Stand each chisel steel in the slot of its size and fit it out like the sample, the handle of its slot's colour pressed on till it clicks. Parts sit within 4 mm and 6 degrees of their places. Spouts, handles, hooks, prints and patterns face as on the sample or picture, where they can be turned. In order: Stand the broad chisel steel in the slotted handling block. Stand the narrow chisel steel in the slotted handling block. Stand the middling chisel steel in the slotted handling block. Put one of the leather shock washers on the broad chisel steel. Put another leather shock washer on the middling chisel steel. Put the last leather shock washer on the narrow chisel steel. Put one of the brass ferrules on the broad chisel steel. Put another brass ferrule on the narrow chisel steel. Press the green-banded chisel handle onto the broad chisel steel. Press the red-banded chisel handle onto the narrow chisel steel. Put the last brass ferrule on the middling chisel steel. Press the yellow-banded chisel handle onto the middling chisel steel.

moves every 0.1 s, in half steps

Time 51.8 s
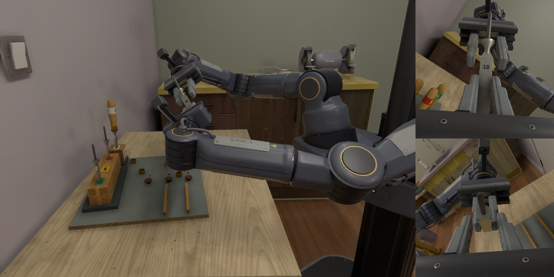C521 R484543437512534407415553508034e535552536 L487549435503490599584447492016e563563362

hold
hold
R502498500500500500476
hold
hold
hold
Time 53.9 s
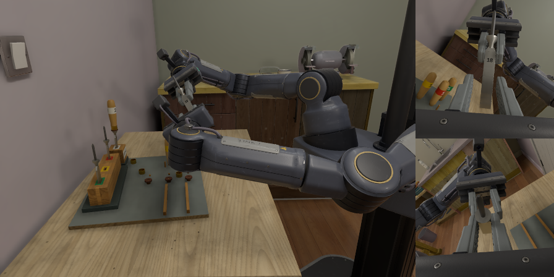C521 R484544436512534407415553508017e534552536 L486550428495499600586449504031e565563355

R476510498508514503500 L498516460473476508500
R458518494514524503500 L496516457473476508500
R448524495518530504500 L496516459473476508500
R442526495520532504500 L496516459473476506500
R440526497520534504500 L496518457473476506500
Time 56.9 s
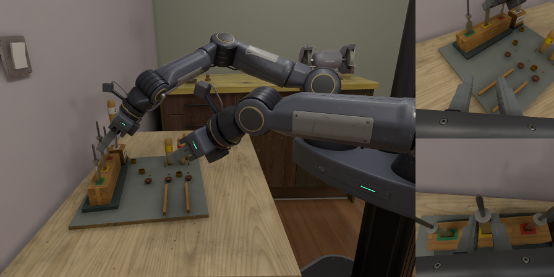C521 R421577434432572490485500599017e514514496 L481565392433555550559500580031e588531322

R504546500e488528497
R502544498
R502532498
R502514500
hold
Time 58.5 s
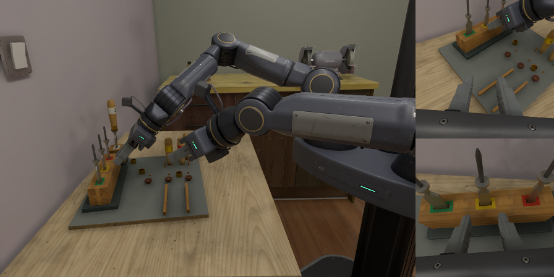C521 R434587436430570488483500599037e516513502 L481565392433555550559500580031e588531322

R601522513499494506500e522496546
R601524511497494506500
R597524511497494506500
R597524511499492506500
R601526511499492508500
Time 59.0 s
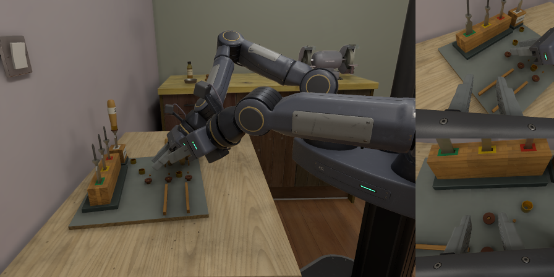C521 R460593439427566483477500597037e522513513 L481565392433555550559500580031e588531322

R599524511499494506500
R593522510497494506500
R574518508
R552514507500498504500
R526506502e497520508
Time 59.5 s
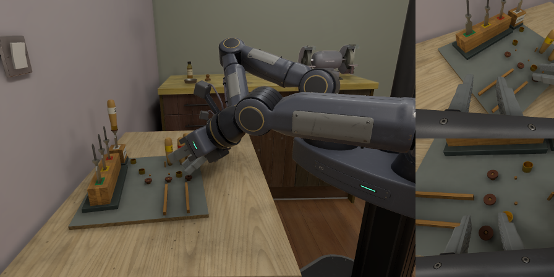C521 R481599442424562479473500596037e524520520 L481565392433555550559500580031e588531322

hold
hold
hold
hold
R500510498
R496522498
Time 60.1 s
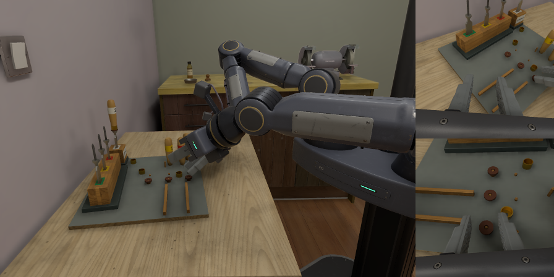C521 R482600442424562479473500596037e523522520 L481565392433555550559500580031e588531322

R494528497
R496524500
R500514500
hold
hold
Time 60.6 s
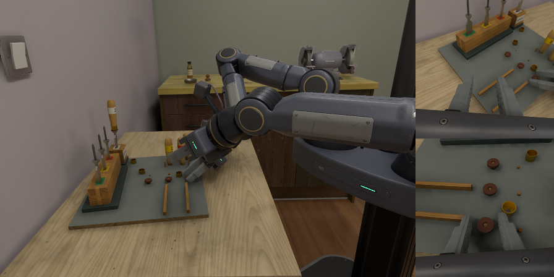C521 R481605442424562479473500596037e522527520 L481565392433555550559500580031e588531322

R502498500500500500482
hold
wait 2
R502498498500500500494
hold
hold
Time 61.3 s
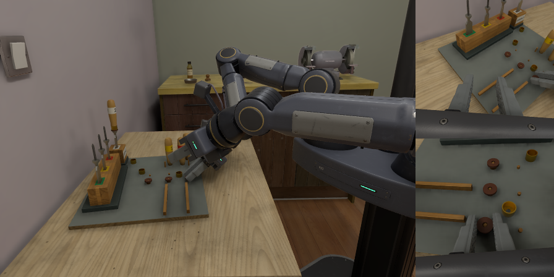C521 R481605442424562479473500596022e522527520 L481565392433555550559500580031e588531322

R502498500
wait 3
R498476498
R489456493
R462442479
R433436466
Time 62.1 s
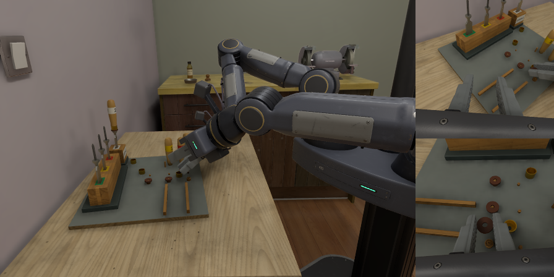C521 R475596439424562479473500596022e522520518 L481565392433555550559500580031e588531322

R419432459
R415432458
R417434459
R415434458e490476459
R415434458e488482457
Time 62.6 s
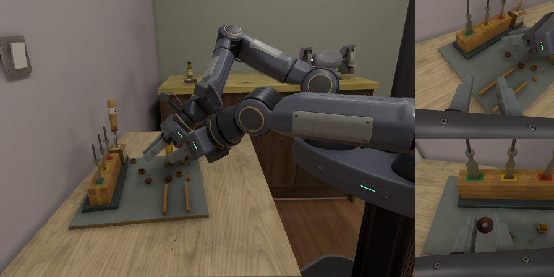C521 R452579428425562479473500596022e521508507 L481565392433555550559500580031e588531322

R415432458e486488457
R419434459
R421436459
R437450468
R454462476
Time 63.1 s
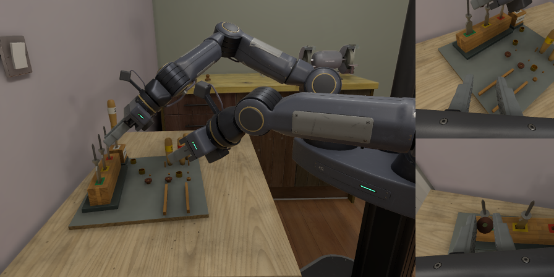C521 R432564418425562479473500596022e517506495 L481565391433555550559500580031e588531322

R479480488
hold
hold
hold
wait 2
R502498502
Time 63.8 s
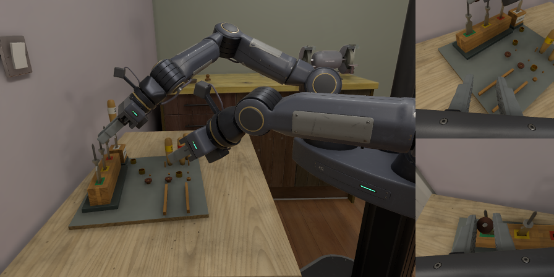C521 R430563417424562479473500596022e516507493 L481565392433555550559500580031e588531322

hold
R502498502
hold
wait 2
R488498495
R475500492
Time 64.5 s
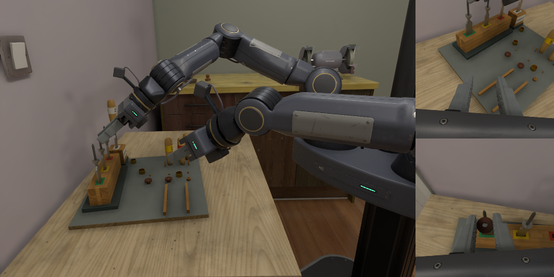C521 R429563417424562479473500596022e516507493 L481565392433555550559500580031e588531322

R469506489
R475510492
R488516495
R498522500
R504532500
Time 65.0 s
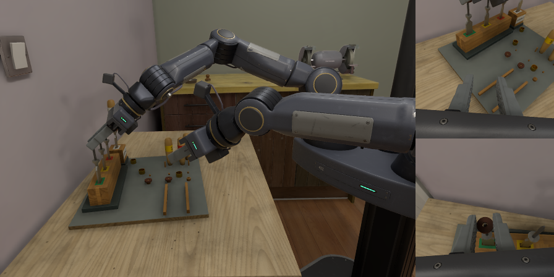C521 R423567415424562479473500596022e513512489 L481565392433555550559500580031e588531322

R502538500
R502538500
R504532500
R504518500
R502506500
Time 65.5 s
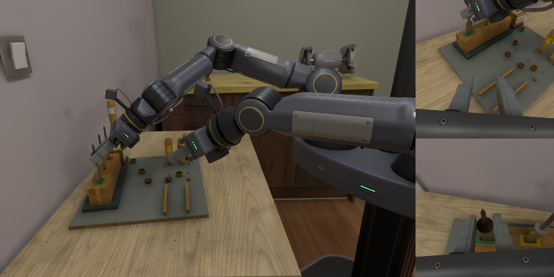C521 R423576415424562479473500596022e511516489 L481565392433555550559500580031e588531322

hold
hold
R504498500500500500515
hold
hold
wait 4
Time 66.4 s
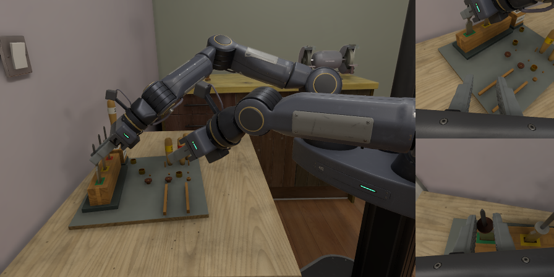C521 R423576415425562479473500596024e511516489 L481565392433555550559500580031e588531322

hold
R504496500
R522496506e503500512
R541500514500502502500
R559518533500510504500
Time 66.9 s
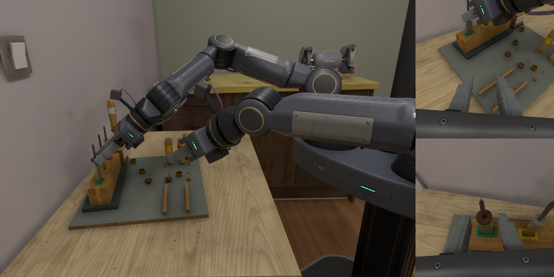C521 R427576417424562479474500596037e512515492 L481565392433555550559500580031e588531322

R566540550500518504500
R565558558500522504500
R563564560499524506500
R565568562499524506500e496540528
R561562560500522504500e496544526
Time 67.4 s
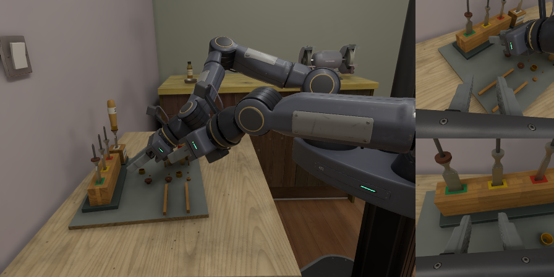C521 R444591432419558494492500600037e514519500 L481565392433555550559500580031e588531322

R548550548500518504500e496536520
R535536533500514504500
R519518516
R507506507
hold
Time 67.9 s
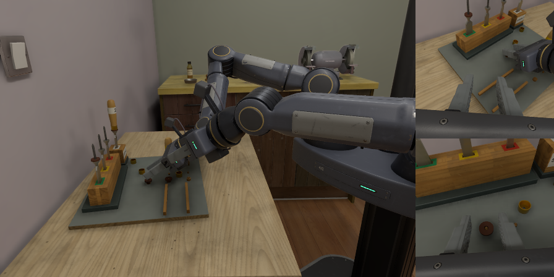C521 R451599439417556502502500600037e513524503 L481565392433555550559500580031e588531322

hold
hold
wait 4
R498508500
R496520500
R496526500
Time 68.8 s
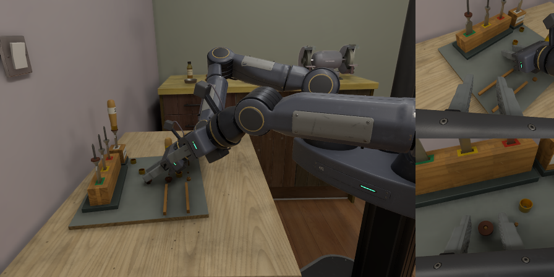C521 R450602439417556502502500600037e512526503 L481565392433555550559500580031e588531322

R496524500
R498514500
hold
R502498500
R502498500500500500482
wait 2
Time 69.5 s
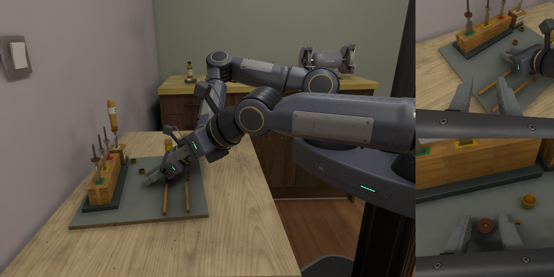C521 R450605439417556502502500600032e512529502 L481565392433555550559500580031e588531322

hold
R502498500500500500494
hold
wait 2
R502482500
R498462498
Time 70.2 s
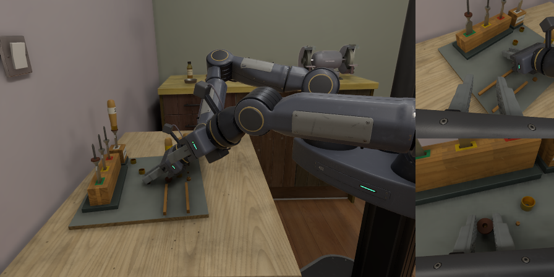C521 R450603439417556502502500600022e512528502 L481565392433555550559500580031e588531322

R482440494
R466426493
R459418490500498500500
R455414488500496500500
R451412490
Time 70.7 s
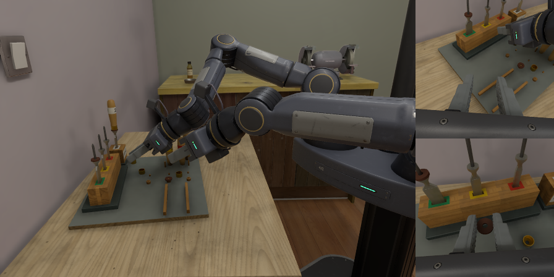C521 R439583437418557501501500600022e515515501 L481565392433555550559500580031e588531322

R453416490500498500500
R453414490500498502500
R455420490500498502500e505480488
R467438491
R478458496500498500500
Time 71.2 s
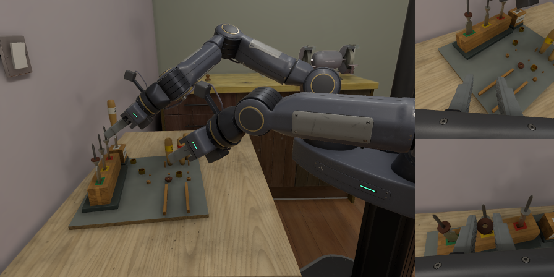C521 R428564435417556499499500600022e517508498 L481565392433555550559500580031e588531322

R490476499
hold
hold
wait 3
R504500500
hold
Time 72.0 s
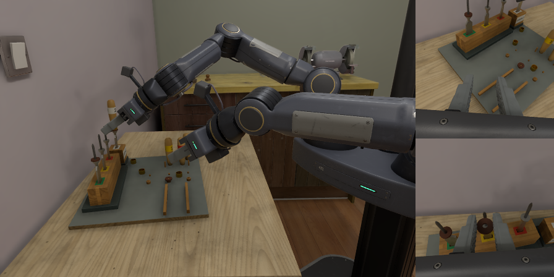C521 R427563435417556499498500600022e518507498 L481565392433555550559500580031e588531322

hold
hold
R488498499
R472500498
R468506497
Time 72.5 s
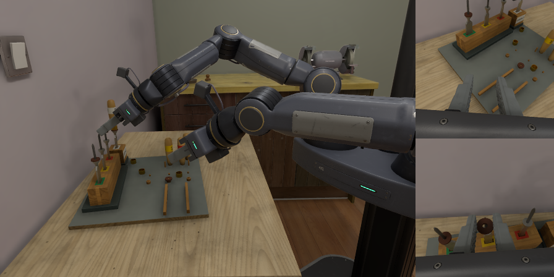C521 R423563434418557499499500600022e516508497 L481565392433555550559500580031e588531322

R472510500
R486516499
R498522500
R502530500
R502538500
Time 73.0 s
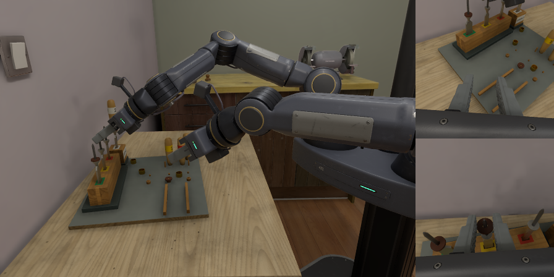C521 R420570434417556499498500600022e514513495 L481565392433555550559500580031e588531322

R504538500
R504532500
R502518500
hold
hold
R504500500500500500515
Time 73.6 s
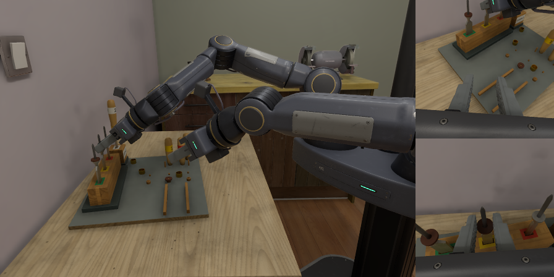C521 R420576434417556499498500600022e513516495 L481565392433555550559500580031e588531322

hold
hold
hold
R504496500
R520494500
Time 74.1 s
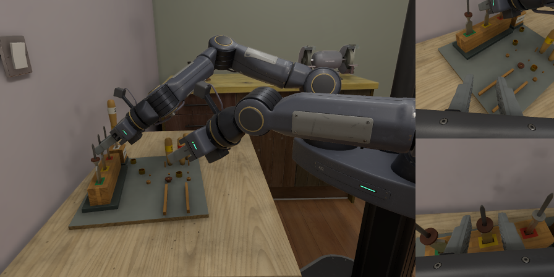C521 R420576434417556499498500600037e513516495 L481565392433555550559500580031e588531322

R542496502500500500497
R568510504500498500500e512490525
R585528510500498498500e513496533
R589542512500496498500
R589550512500496498500
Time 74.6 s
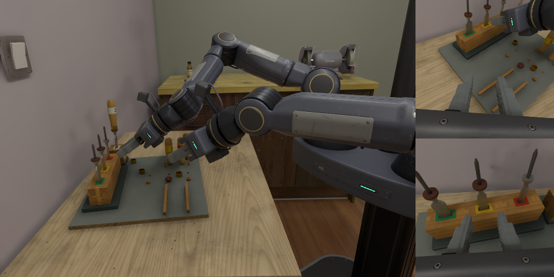C521 R437581436418557497497500600034e516514502 L481565392433555550559500580031e588531322

R589552514500496498500
R593554514500496496500
R589552514
R585550512500496498500
R569540510
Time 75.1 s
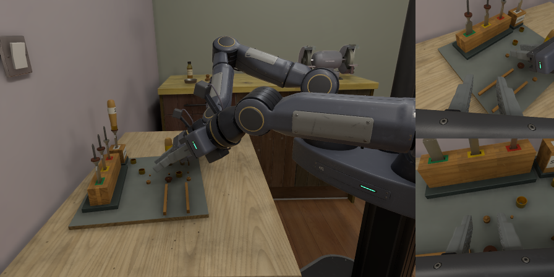C521 R461596440419559494493500600034e517518508 L481565392433555550559500580031e588531322

R547526508
R524512502
hold
hold
R502498500
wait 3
R500496500
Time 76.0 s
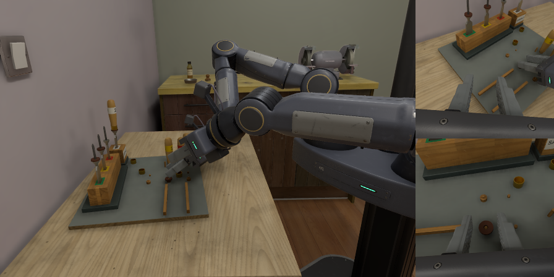C521 R467599441419559494492500600034e517520509 L481565392433555550559500580031e588531322

hold
hold
hold
R500510500
R498522500
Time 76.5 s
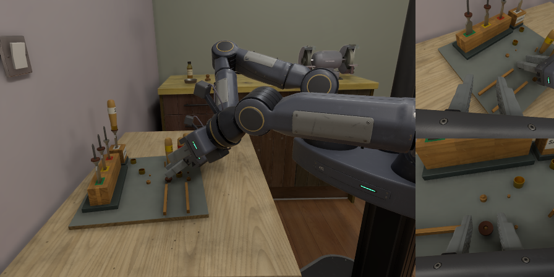C521 R466601441419559494492500600034e517521509 L481565392433555550559500580031e588531322

R496528500
R496524498
R498514498
hold
hold
R502498500500500500485
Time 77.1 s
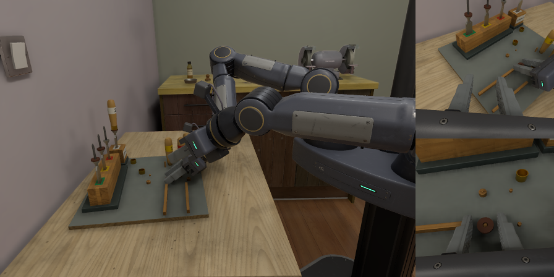C521 R465605441419559494492500600034e515526508 L481565392433555550559500580031e588531322

hold
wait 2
R502498500500500500495
hold
hold
R500480500e504490502
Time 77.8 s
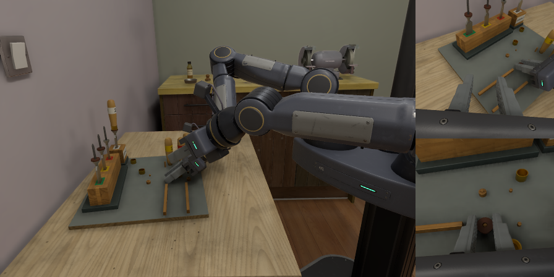C521 R465605441420559494492500600021e515526508 L481565392433555550559500580031e588531322

R496462502e510472505
R473444510e519452512
R450436516e523446510
R434430522e525444508
R430430524e526448506
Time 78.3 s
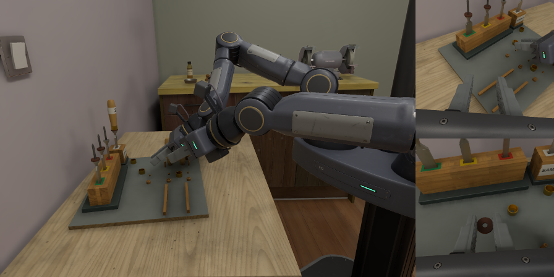C521 R454590444420559494493500600021e520514511 L481565392433555550559500580031e588531322

R432432522e522456502
R430430522
R430430522
R432434522
R430432524
